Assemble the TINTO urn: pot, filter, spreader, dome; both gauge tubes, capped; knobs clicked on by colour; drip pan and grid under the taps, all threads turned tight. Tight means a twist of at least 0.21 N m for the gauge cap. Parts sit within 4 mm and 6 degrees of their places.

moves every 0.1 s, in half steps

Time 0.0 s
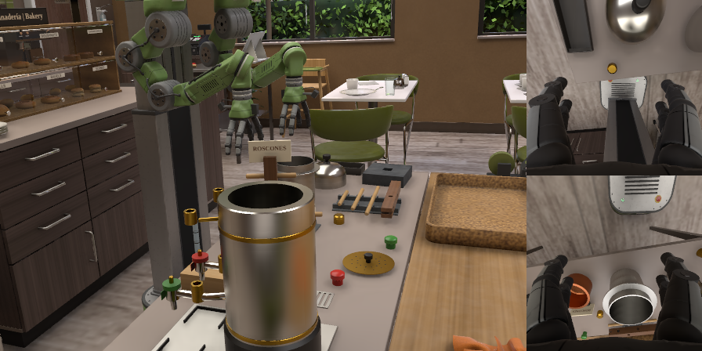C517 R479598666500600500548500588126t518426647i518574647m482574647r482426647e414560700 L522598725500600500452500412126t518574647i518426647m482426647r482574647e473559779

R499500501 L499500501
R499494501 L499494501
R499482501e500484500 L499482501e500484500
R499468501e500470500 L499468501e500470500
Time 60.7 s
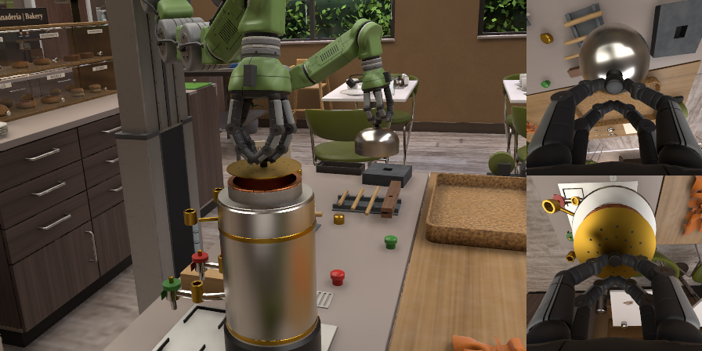C517 R493550457493598480594500465013t519487646i518516646m482506646r482496646e467512537 L584578651517598488558500582021t519518646i518481646m482495646r482505646e507551683

hold
hold
R499506504501500499500
R497518506
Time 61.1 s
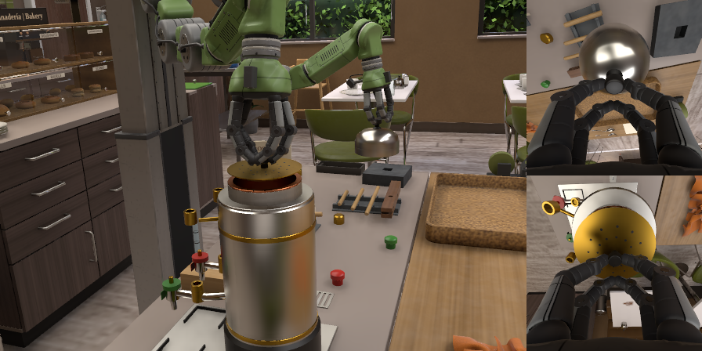C517 R493551457493598481594500465013t519487646i518516646m482506646r482496646e467512537 L584579651517598488558500582021t519518646i518481646m482495646r482505646e507551683

R496522504 L497498503
R497518503
R499508504
R499500504
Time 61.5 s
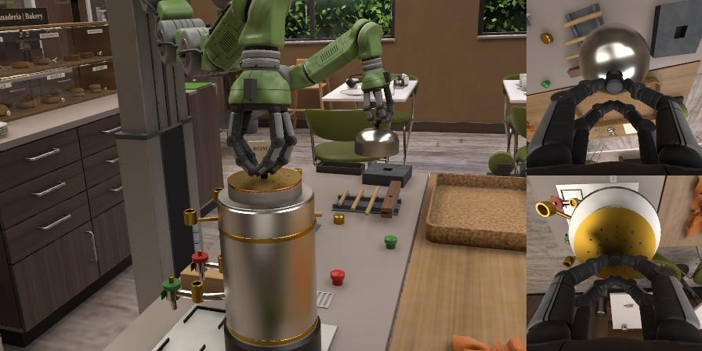C517 R493555457493598481594500465013t519487646i518516646m482506646r482496646e467515537 L584579651517598488558500582021t519518646i518481646m482495646r482505646e507551683

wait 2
R499498504t500508497i500488495m500488494r500513494
Rt501500500i500499500m500499500r500501500
Rt500499500i500501500m500501500r500499500
Rt500499500i500501500m500501500r500499500
Rt500498499i500502499m500501499r500498499
Rt500498499i500502499m500502499r500498499
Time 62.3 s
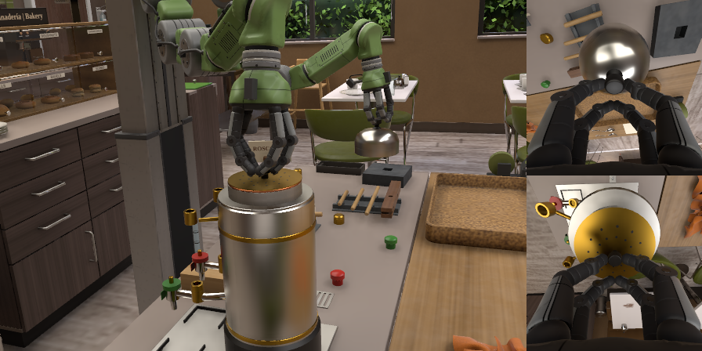C517 R493555457493598481594500465018t519484646i518518646m482508647r482493647e467515537 L584579651517598488558500582021t519518646i518481646m482495646r482505646e507551683

Rt500491500i500508500m500512500r500488500
Rt500490501i500509501m500516501r500483501
Rt500494501i500506501
Ri500502500
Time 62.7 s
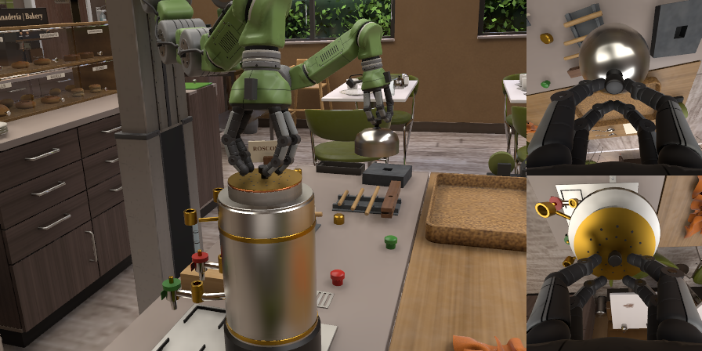C517 R494555457493598481594500465036t519475646i518526646m482522647r482479647e467515537 L584579651517598488558500582021t519518646i518481646m482495646r482505646e507551683

Ri500499500m500503500
hold
R497490503
R497478503
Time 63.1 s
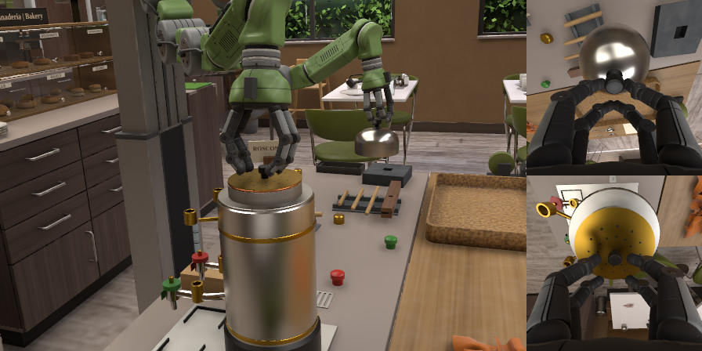C517 R493555457493598481594500465035t519475647i518526646m482525647r482476647e467515537 L584579651517598488558500582021t519518646i518481646m482495646r482505646e507551683

R502464515499496499500
R510454539497490500500
R517456567496482502500e503508547 Le504500498
R522468591493476502500e500522568 Le504502498
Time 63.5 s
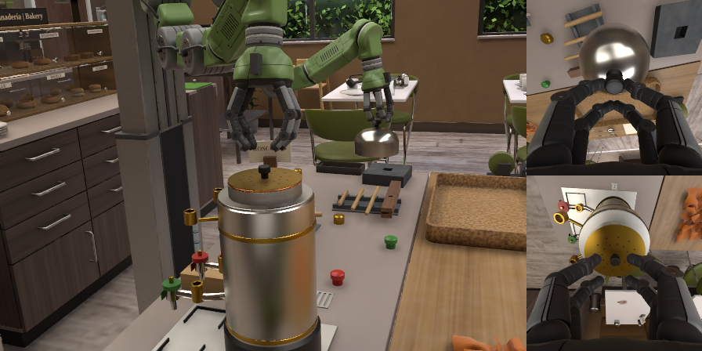C517 R496547464495597478596499472035t519475647i518526646m482525647r482476647e467515542 L583579651517598488558500582021t519518646i518481646m482495646r482505646e507551683

R513496601492472503500
R491530598493470502500
R472560586493470502500
R459576574494470500500
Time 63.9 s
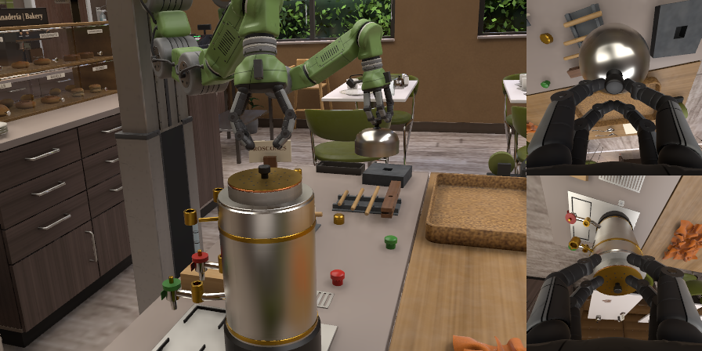C517 R494553485500595470600499495035t519475647i518526646m482525647r482476647e462528560 L584579652517598488558500582021t519518646i518481646m482495646r482505646e507551683

R455582567494472500500
R455584564493474499500
R456584566493474499500
R456582566493474499500
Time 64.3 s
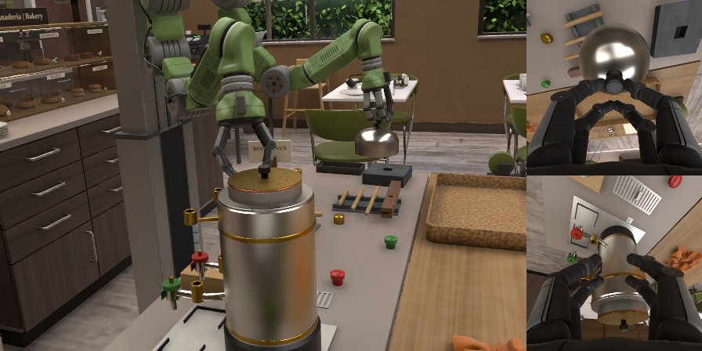C517 R485571498507594466599498515035t519475647i518526646m482525647r482476647e450544579 L584579651517598488558500582021t519518646i518481646m482495646r482505646e507551683

R455580564492474500500
R455580564492472500500
R457578561494474500500
R461574557494476500500
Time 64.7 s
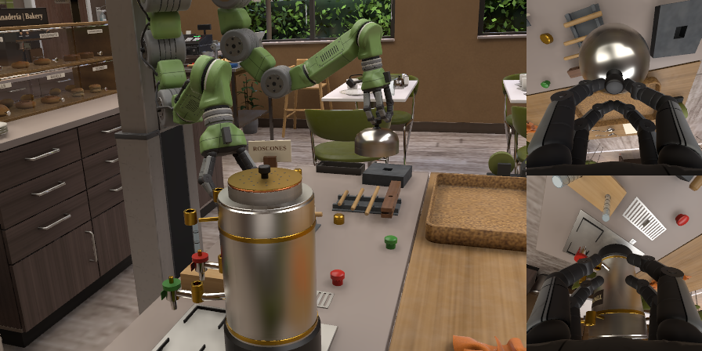C517 R477587511514592463594499534035t519475647i518526646m482525647r482476647e439553599 L584579652517598488558500582021t519518646i518481646m482495646r482505646e507551683

R467560545494480500500
R476540532496488499500
R487520518499494499500
hold
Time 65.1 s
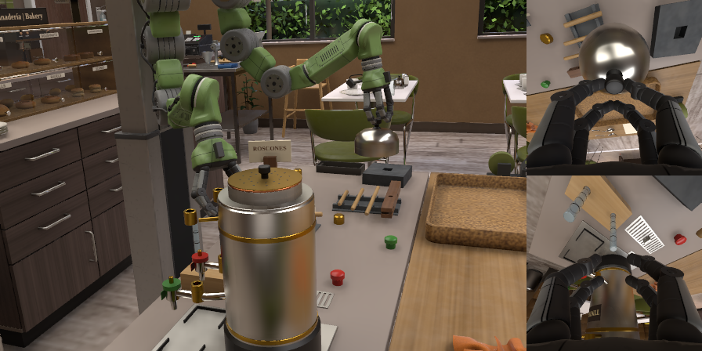C517 R473595517518591462591500542035t519475647i518526646m482525647r482476647e435555611 L584579652517598488558500582021t519518646i518481646m482495646r482505646e507551683

R497502503
hold
hold
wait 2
R499500499
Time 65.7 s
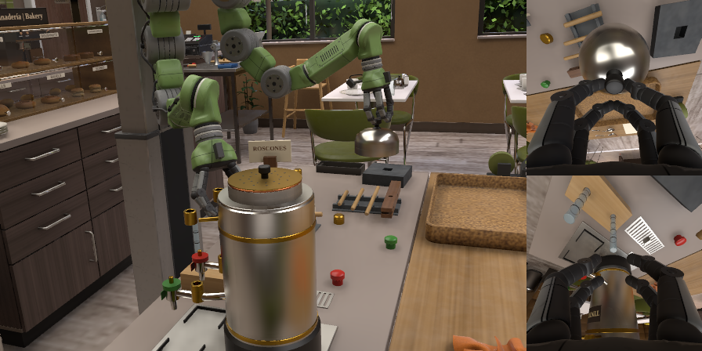C517 R473595517518591462591500541035t519475647i518526646m482525647r482476647e435555611 L584579651517598488558500582021t519518646i518481646m482495646r482505646e507551683

hold
R499500499
hold
hold
R499510501t500503500i500498501m500497500r500503500
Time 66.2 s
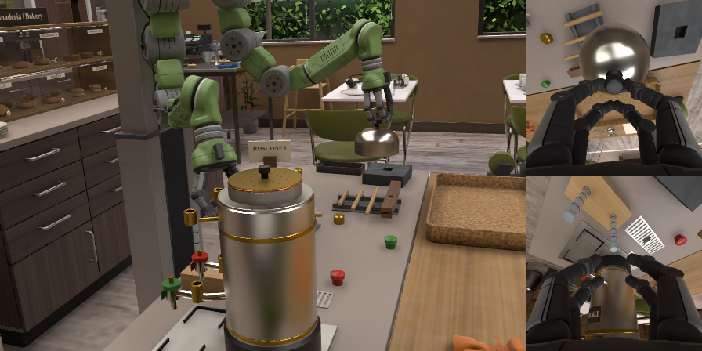C517 R473595516518591462591500541035t519475647i518526646m482525647r482476647e435555610 L584579651517598488558500582021t519518646i518481646m482495646r482505646e507551683

R499522501497498500500t500504500i500496501m500496500
R499526501t500501500i500498500m500497499r500503499
R499524501t500506498i500491497m500491497r500510497
R497514500t500501500i500498500m500499500r500501500
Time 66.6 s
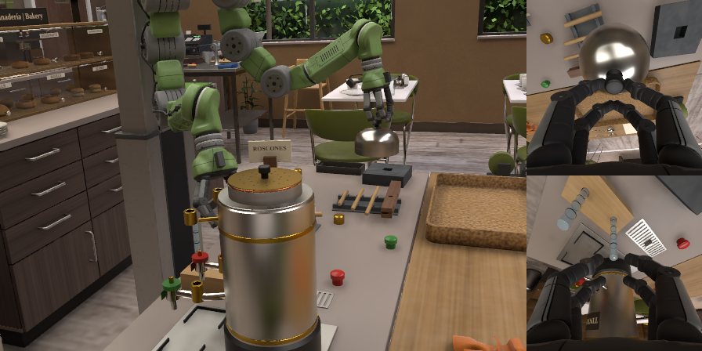C517 R473600516518590461591500542029t519478646i518522647m482521646r482479647e434556612 L584579651517598488558500582021t519518646i518481646m482495646r482505646e507551683

hold
Ri500502501
R499500501
Rt500502500i500497500m500498500r500503500
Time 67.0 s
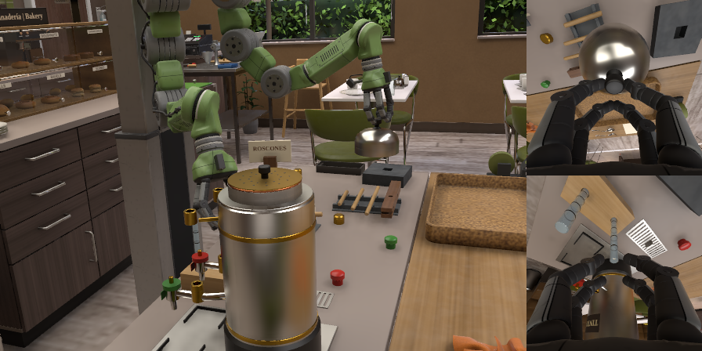C517 R473601516518590461591500542025t519479646i518521647m482520646r482480647e434556612 L584579651517598488558500582021t519518646i518481646m482495646r482505646e507551683

Rt500505500i500495500m500495500r500505500
Ri500495500r500505500
Rt500505500i500495500m500495500r500505500
Rt500505500i500495500m500495500r500505500
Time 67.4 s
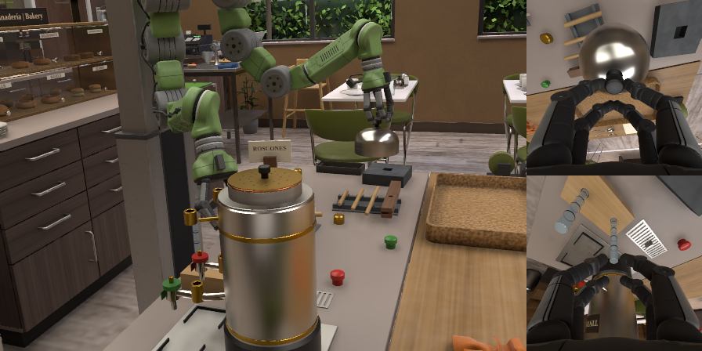C517 R473601516518590461591500542015t519485646i518515647m482515647r482485647e434556612 L584579651517598488558500582021t519518646i518481646m482495646r482505646e507551683

Rt500505500i500495500m500495500r500505500
Rt500505500i500495500m500495500r500506500
Rt499500500i500499500m500495500r500506500
Rm500495500r500506500
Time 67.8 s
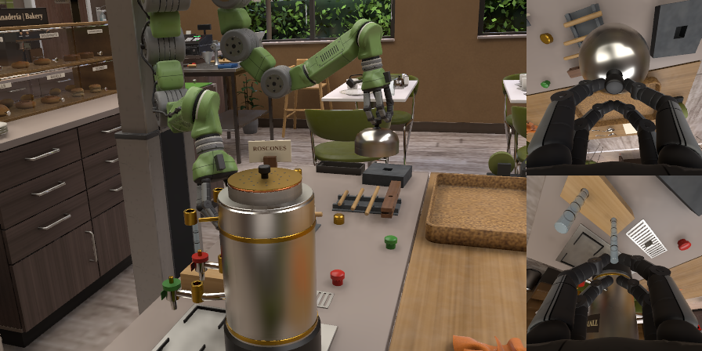C517 R473601516518590461591500542009t519488647i518513648m482509647r482491647e434556612 L584579651517598488558500582021t519518646i518481646m482495646r482505646e507551683

Rm500495500
Rt500506498i500493497m500496498r500505497
Rt500511496i500485494m500489494r500512493
Rt500515493i500479490m500483490r500518489
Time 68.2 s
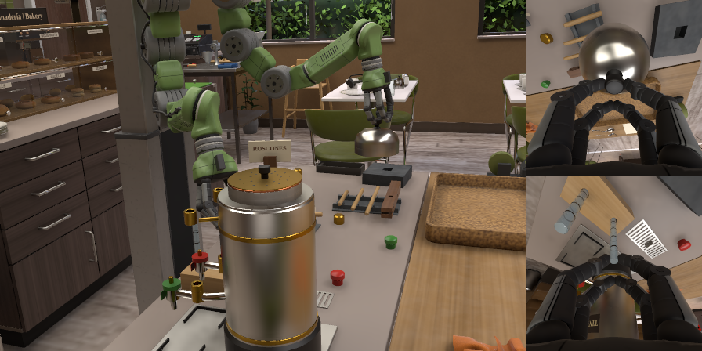C517 R473601516518590461591500542007t518489647i518512647m482507646r482495646e434556612 L584579651517598488558500582021t519518646i518481646m482495646r482505646e507551683

Ri500479490m500482490r500518490
R499496501t500514494i500479490m500483491
R499486501
R497474500
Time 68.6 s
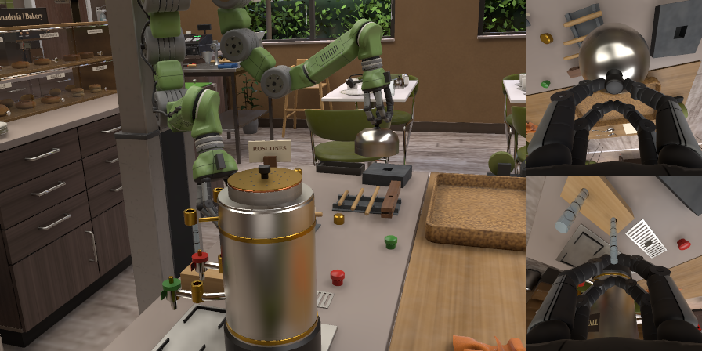C517 R473600516518590461591500542006t518489646i518511647m482506645r482495645e434556612 L584579651517598488558500582021t519518646i518481646m482495646r482505646e507551683

R497456500
R497440500
R499430501500494500500
R499432501501488501500
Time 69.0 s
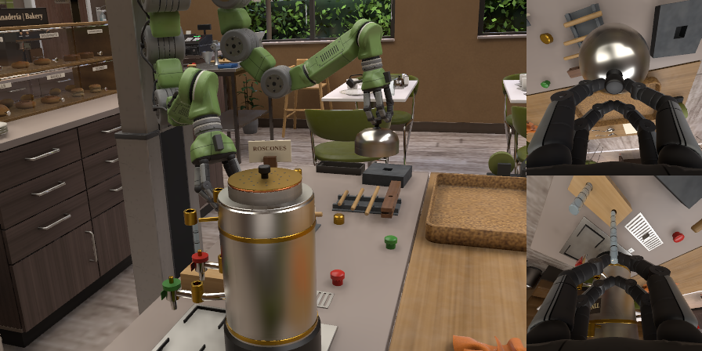C517 R473589516519590461590500544006t518489646i518511647m482506645r482495645e435554610 L584579651517598488558500582021t519518646i518481646m482495646r482505646e507551683

R497446500501488501500
R497464500501490499500
R497482500
R499494501500498500500 Li501532483
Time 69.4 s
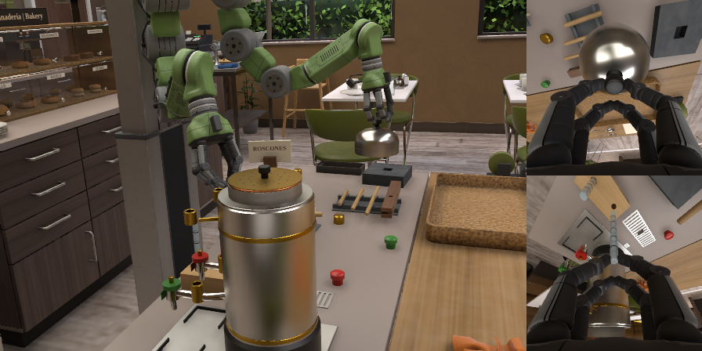C517 R473581516521590463587500550006t518489646i518511647m482506645r482495645e436552607 L584579651517598488558500582021t519518646i518481646m482495646r482505646e507551683

R499498501
hold
hold
B500495496
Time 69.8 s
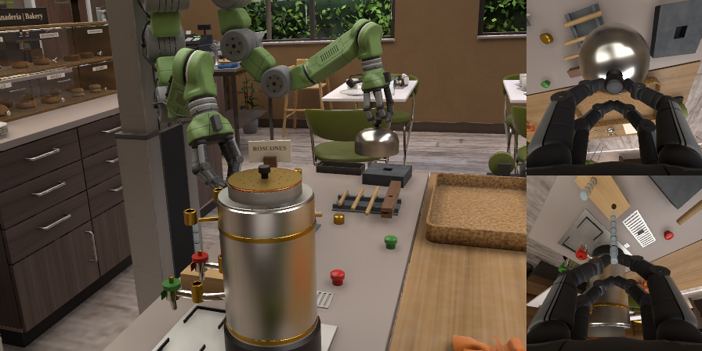C517 R473581516521591463587500550006t518489646i518511647m482506645r482495645e436552607 L584579651517598488558500582021t519518646i518481646m482495646r482505646e507551683

B500486489
Li501532483 B500475481
Li501532483 B499466474
Li501532483 B499457467
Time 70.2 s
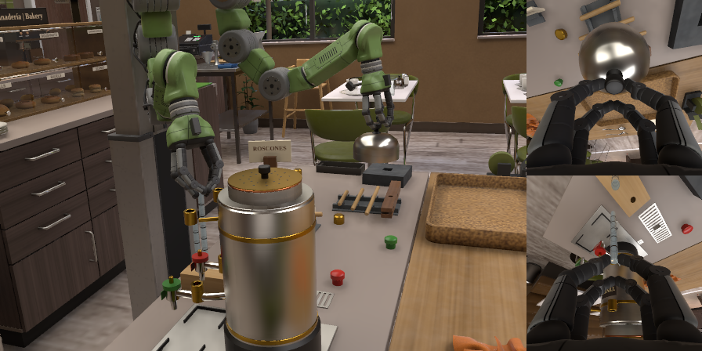C517 R461580505519590462590501545006t518489646i518511647m482506645r482495645e430552599 L579579633516598487563500578021t519518646i518481646m482495646r482505646e505551671

Li501532483 B499450461
Ri499479490 Li501532483 B499445456
Ri499479490 Li501532483 B498441453
Ri499479490 Li501532483 B497439452
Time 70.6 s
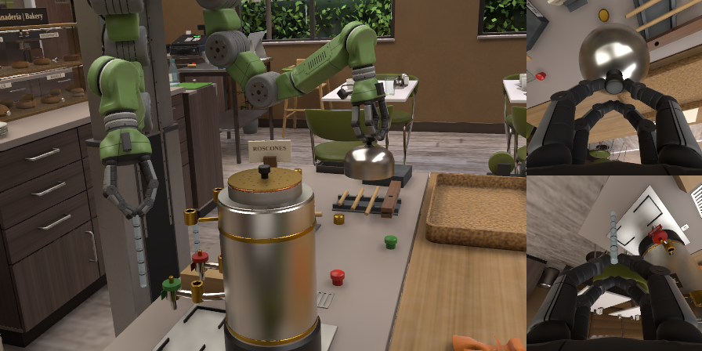C517 R435581484514591460594500534006t518489646i518511647m482506645r482495645e414552580 L567579598515598485571500571021t519518646i518482646m482495646r482505646e497551642

Ri499479490 Li501532483 B497439452
Rt501514493i499479490 Li501532483 B498441453
Ri498479490 Li501532483 B499444455
Ri498479490 Li501532483 B499448459
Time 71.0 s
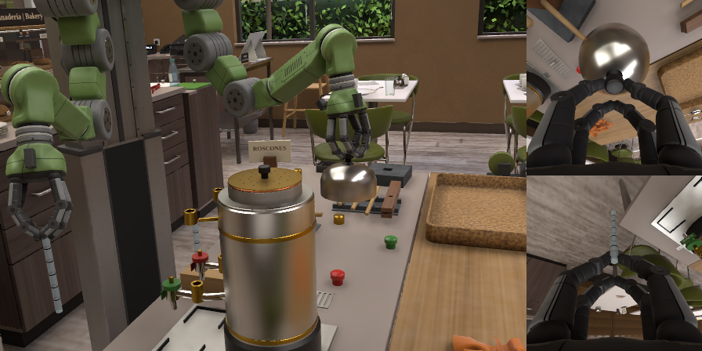C517 R396581461508591458598500519006t519490646i518511647m482506645r482495645e393552561 L544578553513598483581500559021t519518646i518482646m482495646r482505646e484551611

Ri498479490 Li501532483 B499455465
Ri498479490 Li501532483 B499463471
Ri498479490 Li501532483 B499472478
Ri499479490 Li501532483 B499482486
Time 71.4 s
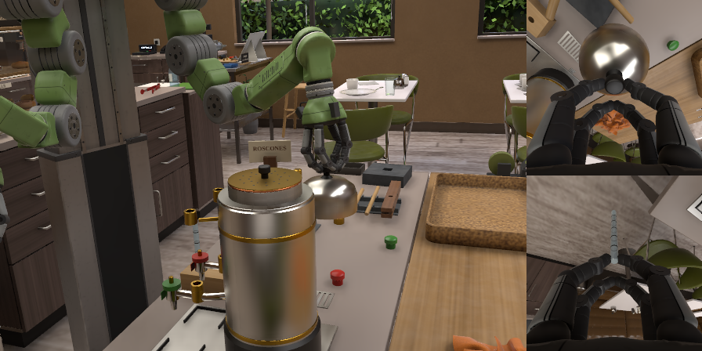C517 R375581451505591458599500512006t519490646i518511647m482506645r482495645e378552550 L530578532512598482585499552021t519518646i518482646m482495646r482505646e473551592

Ri499479490 Li501532483 B500492493
Ri499479490 Li501532483
Ri499479490 Li501532483
Ri499479490 Li501532483
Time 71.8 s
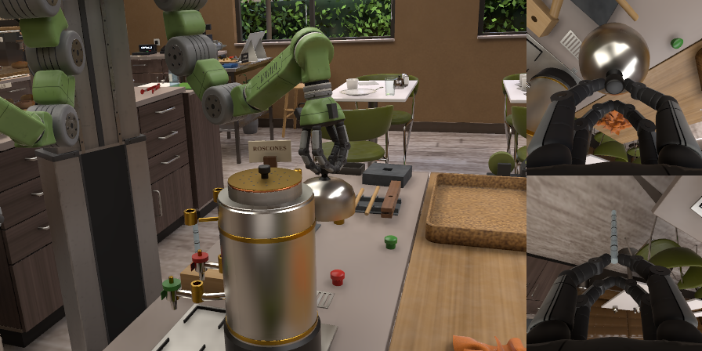C517 R374580451504590458599500511006t519490646i518511647m482506645r482495645e376552549 L529579531511598482585500552021t519518646i518482646m482495646r482505646e472551590

Li501532483
Li501532483
Li501532483
Li501532483
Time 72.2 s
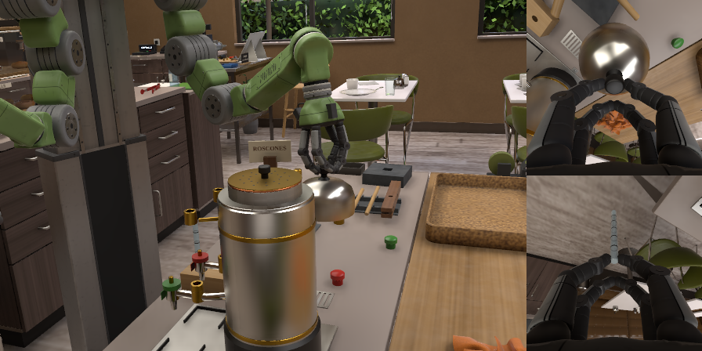C517 R374581451505591458599500511006t519490646i518511647m482506645r482495645e376552549 L529579530511598482586500552021t519518646i518482646m482495646r482505646e472551589

Li502532483
Li502532483
Li502532483
L499494499i502532483
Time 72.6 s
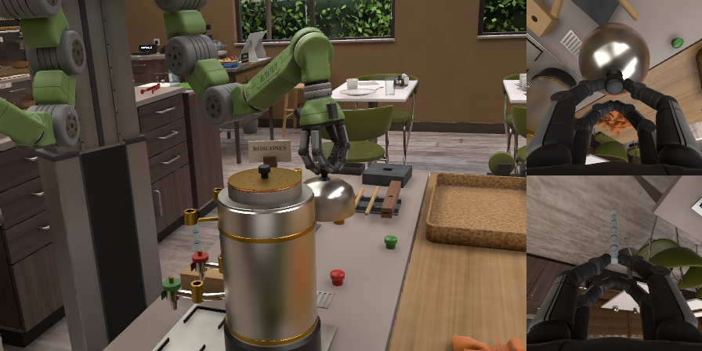C517 R374581451504591458599500511006t519490646i518511647m482506645r482495645e376552549 L529579530511598482586500552021t519518646i518482646m482495646r482505646e472551589

L493484490500502500500i502532483
L488466478500504500500i502532483
L481446461500506500500i502532483
L478430447500508500500i502532483
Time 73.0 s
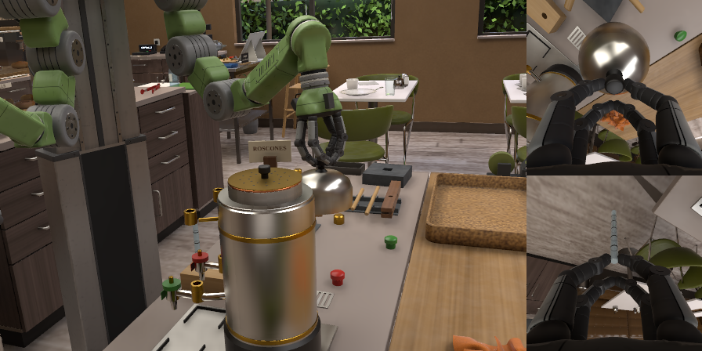C517 R374581451504590458599500511006t519490646i518511647m482506645r482495645e376552549 L527573526511598482587500550021t519518646i518482646m482495646r482505646e473548586

L475420439500510500500i502532483
L473414435500512500500i502532483
L470414435500512500500i502532483
L470414435499510501500i502532483
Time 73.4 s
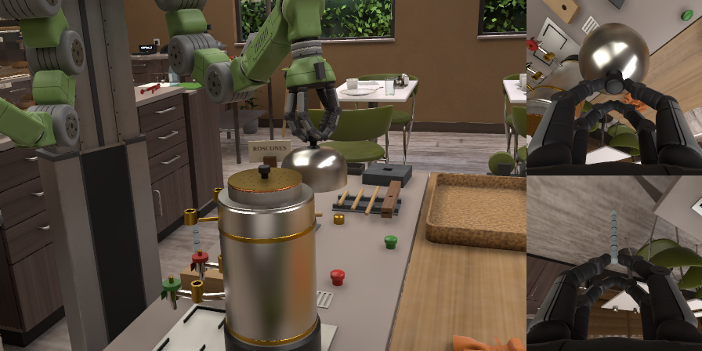C517 R374581451504591458599500511006t519490646i518511647m482506645r482495645e376552549 L522556512509598481590499543021t519518646i518482646m482495646r482505646e476536575

L470414435499510501500i502532483
L472412436500510500500i502532483
L473412437500510500500i502532483
L472414436497512500500i502532483
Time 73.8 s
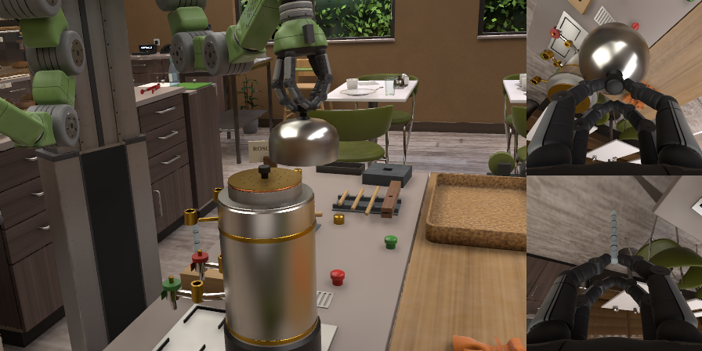C517 R374581451504590458599500511006t519490646i518511647m482506645r482495645e376552549 L515536496507598481594500535021t519518646i518482646m482495646r482505646e477518565

L469418433497512500500i502532483
L466428428500512500500i502532483
L463448419500512500500i502532483
L457474411497512500500i502532483
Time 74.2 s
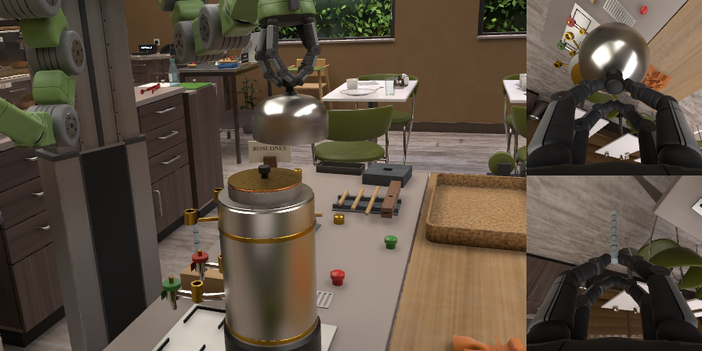C517 R374581451504590458599500511006t519490646i518511647m482506645r482495645e376552549 L508523479505598481596500526021t519518646i518482646m482495646r482505646e476504552

L452504410497512500500i502532483
L453526416497512500500i502532483
L456538424497510500500i502532483
L463538439497508500500i502532483
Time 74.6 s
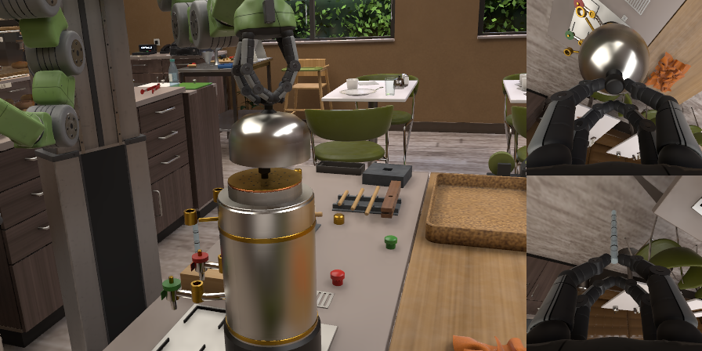C517 R374581451504591458599500511006t519490646i518511647m482506645r482495645e376552549 L499528463503598480598500519021t519518646i518482646m482495646r482505646e473502540

L477528460497506500500i502532483
L488514481i502532483
L496506496i502532483
Li502532483
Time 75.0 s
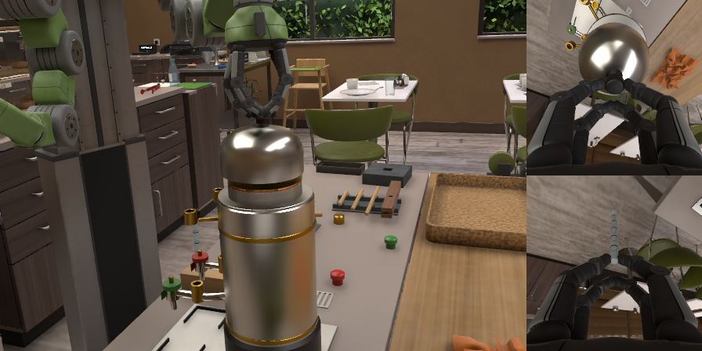C517 R374581451505591458599500511006t519490646i518511647m482506645r482495645e376552549 L496532457503598480599501517021t519518646i518482646m482495646r482505646e471500537

Li502532483
Li502532483
Li502532483
Li502532483
L500496506i502532483
L502496507i502532483
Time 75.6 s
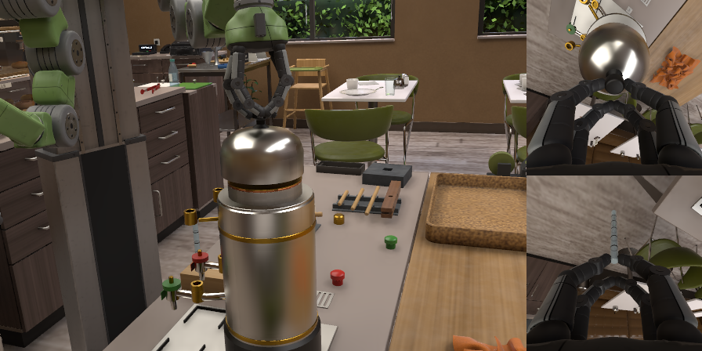C517 R374581451505591458599500511006t519490646i518511647m482506645r482495645e376552549 L496532457503598479599501517021t519518646i518482646m482495646r482505646e471501538

Li502532483
Li502532483
Li502532483
Li502532483
L499504504501500499500i502532483
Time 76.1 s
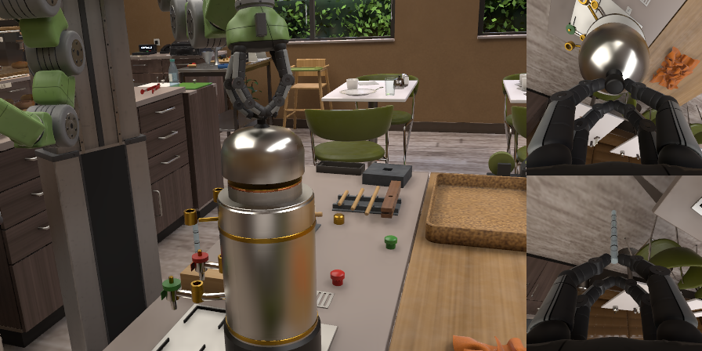C517 R374581451505591458599500511006t519490646i518511647m482506645r482495645e376552549 L496532457503598479599501517021t519518646i518482646m482495646r482505646e471501538

L500516506500502497500i502532483
L500528506i502532483
L502536504501500499500i502532483
L500532503i502532483
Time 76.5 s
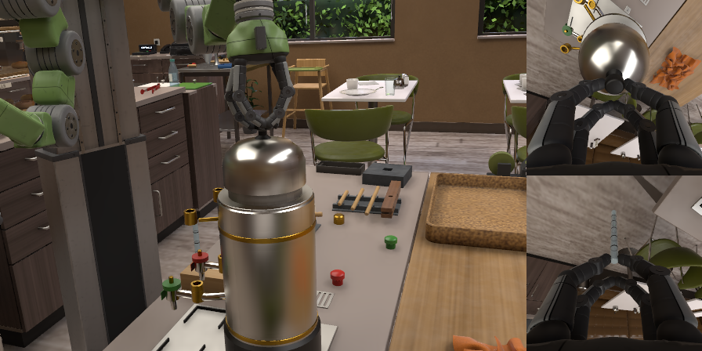C517 R374581451505591458599500511006t519490646i518511647m482506645r482495645e376552549 L496538457504598480599499516021t519518646i518482646m482495646r482505646e471504538

L499522504i502532483
L499510504i502532483
Li502532483
Rt499514494i501479490 Li502532483
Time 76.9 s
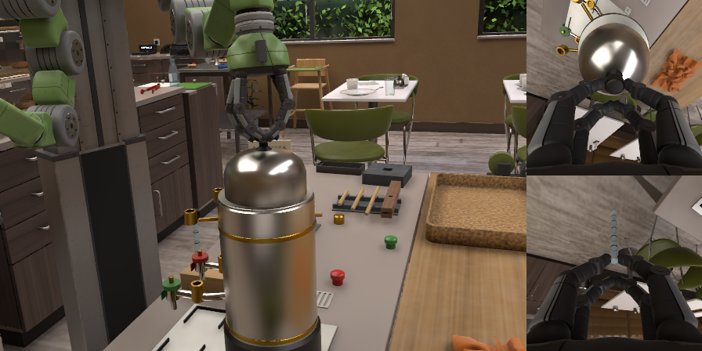C517 R374581451505591458599500511006t519490646i518511647m482506645r482495645e376552549 L496541457504598480599499516021t519518646i518482646m482495646r482505646e471506539

Ri501479490 Li502532483
Ri501479491 L500498506t500482493i502526488m500524486r500475485
Ri501479490 Lt500493498i501511497m500510496r500490496
Ri501479490 Lt500501500i500499500m500499500r500501500
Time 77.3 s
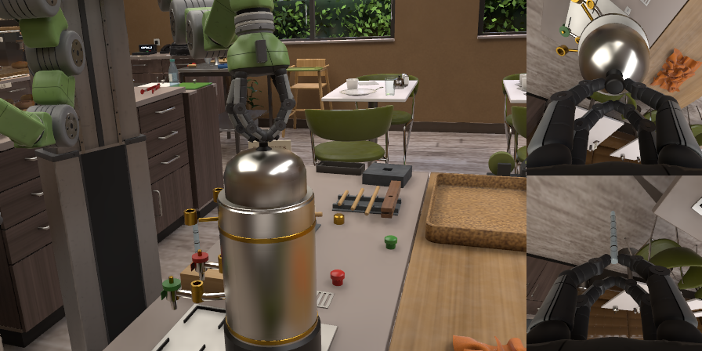C517 R374581451505591458599500511006t518490646i518512647m482506645r482495645e376552549 L496541457504598480599499516022t519519647i518481646m482494646r482505647e471506539

Lt500501500
Lt500501499i500499499m500499499r500501499
Lt500502499i500499499m500499499r500502499
Lt500505500i500495500m500495500r500505500
Lt500510500i500489500m500483500r500517500
Li500490501m500481501r500519501
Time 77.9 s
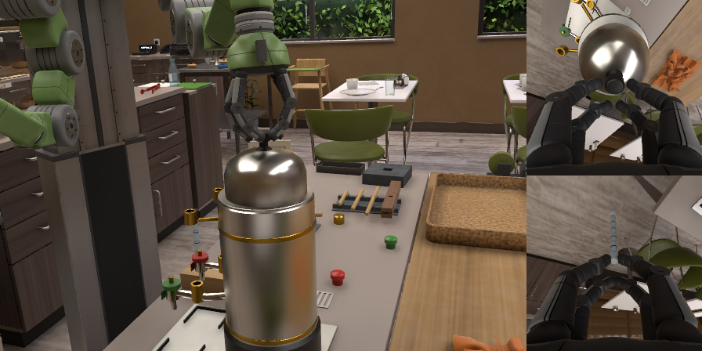C517 R374581451505591458599500511006t518490646i518512647m482506645r482495645e376552549 L496541457504598480599499516036t519526646i518475646m482487646r482513646e471506539

Lt500503500i500495500
Lt500498500i500500501
R510492501500498500500 L499488504i500503500r500503500
R524484500500494500500 L500474506
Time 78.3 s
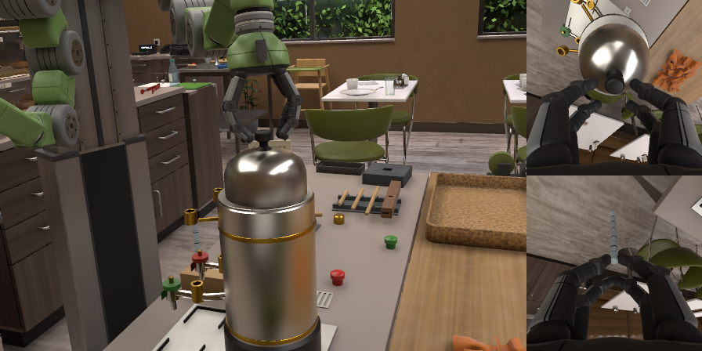C517 R374580451505591458599500511006t518490646i518512647m482506645r482495645e376552549 L496541457504598480599499516042t519528646i518470646m482473647r482527647e471506539

R548472498500490500500 L495458520497500500500
R569460496500486500500 L489450539494500500500
R585450494499482499500 L480456566490500499500
R594446492499478499500 L474472590489500498500
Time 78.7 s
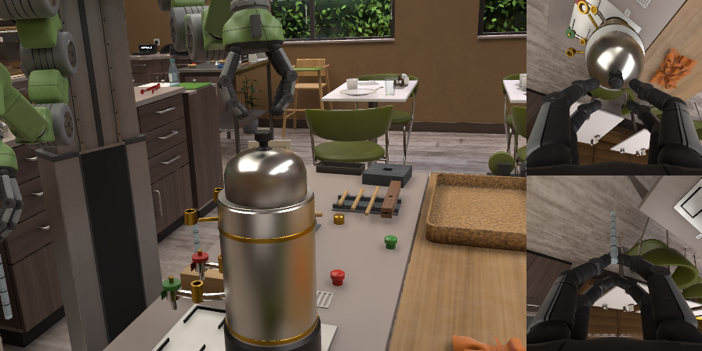C517 R385575449508591458598500519006t518490646i518512647m482506645r482495645e376551544 L495533462505597477599499516040t519528646i518472646m482473647r482528647e470510542

R597444492500478500500 L471512596487500499500
R597444492501478499500 L475550586487502499500
R596444490500480497500 L480578572489502498500
R597444489500478497500 L483590560489500498500
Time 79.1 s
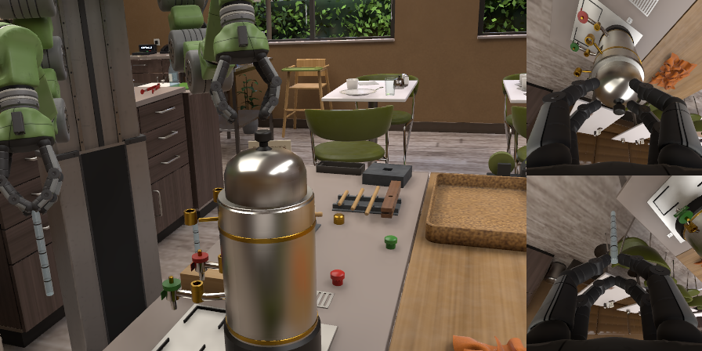C517 R406563447514591460594500534006t518490646i518512647m482506645r482495645e379546534 L489537479506594467599499516040t519528646i518472646m482473647r482528647e465530558

R596446490500478500500 L485590552490500499500
R596446490500478500500 L486582547490500499500
R597444492499480499500 L490560537493500499500
R596442493500480497500 L493538526494500500500
